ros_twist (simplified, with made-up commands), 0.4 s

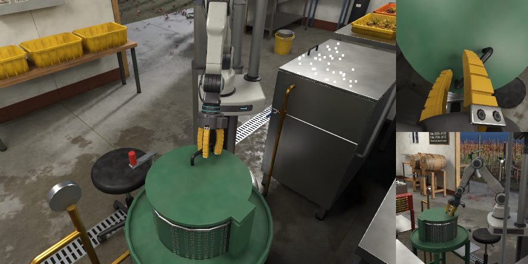R 500 -72 956, 40 -7 -91, 18 -97 15, 45. Camera 1229 -108 1598, -80 0 -60, 1 100 -1

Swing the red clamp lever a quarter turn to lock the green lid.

twist: {linear: {x: 0.006, y: -0.044, z: 0.103}, angular: {x: -0.03, y: 0.00, z: -0.07}}
gripper: {position: 0.056}
